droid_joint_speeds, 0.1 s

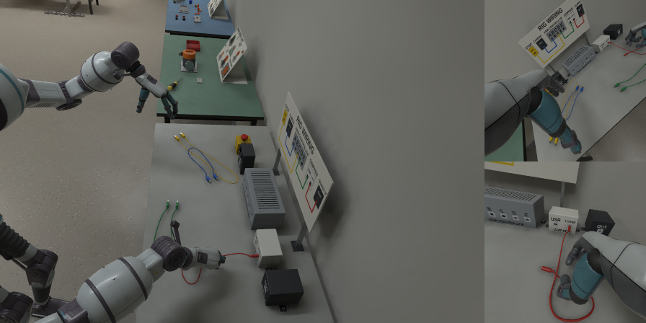R joints 72 28 -66 88 40 -53 62, 807 32 830, -4 39 -92, 100 6 -2, 14, tips 24 34 133, 26 82 136, 9 54 93. L joints 11 56 40 129 65 -95 14, 490 524 1106, 0 0 -100, -100 0 0, 119, tips 21 14 152, 30 -130 154, 6 -130 154. Torso joints 492. Base. Camera 858 -610 1885, 2 76 -65, 99 9 14

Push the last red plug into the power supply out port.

[0.00, 0.00, 0.00, 0.00, 0.00, 0.00, 0.00, 0.89, 0.000, 0.000, 0.000, 0.000, 0.000, 0.000, 0.000, 0.000, 0.000, 0.00, 0.00, 0.00, 0.00, 0.00, 0.00, 0.00, 0.00, 0.000, 0.000, 0.000, 0.000, 0.000, 0.000, 0.000, 0.000, 0.000, 0.000, 0.000, 0.000, 0.00]
